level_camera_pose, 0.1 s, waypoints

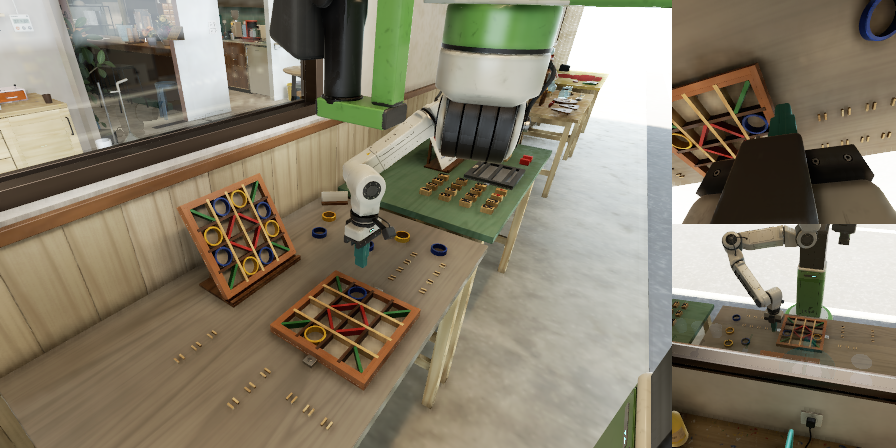R 77 583 794, 0 100 0, 65 0 76, 0. Base. Camera 650, 1 51 86, 100 -2 0
R519646448500600500565500576000 B500500500

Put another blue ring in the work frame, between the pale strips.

R522646471500600500572500569000
